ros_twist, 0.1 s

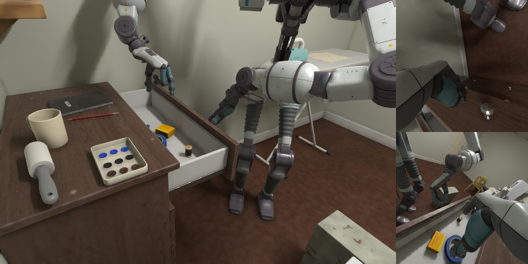R 324 -503 217, 8 10 -99, 33 94 12, 68, tips 22 -2 153, 22 118 155, 8 54 93. L 292 -287 69, 55 -58 -60, 81 21 55, 0, tips 21 -49 153, 30 -64 154, 6 -63 154. Camera 1162 -179 557, -84 -16 -52, -21 98 4

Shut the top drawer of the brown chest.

right_twist: {linear: {x: 0.000, y: 0.000, z: 0.000}, angular: {x: 0.00, y: 0.00, z: 0.00}}
right_gripper: {position: 0.068}
right_thumb: {thumb_x: 0.000, thumb_y: 0.000, thumb_z: 0.000}
right_index: {index_x: 0.000, index_y: 0.000, index_z: 0.000}
right_middle: {middle_x: 0.000, middle_y: 0.000, middle_z: 0.000}
left_twist: {linear: {x: 0.050, y: -0.056, z: 0.000}, angular: {x: 0.00, y: 0.00, z: 0.00}}
left_gripper: {position: 0.000}
left_thumb: {thumb_x: 0.000, thumb_y: 0.000, thumb_z: 0.000}
left_index: {index_x: 0.000, index_y: 0.000, index_z: 0.000}
left_middle: {middle_x: 0.000, middle_y: 0.000, middle_z: 0.000}
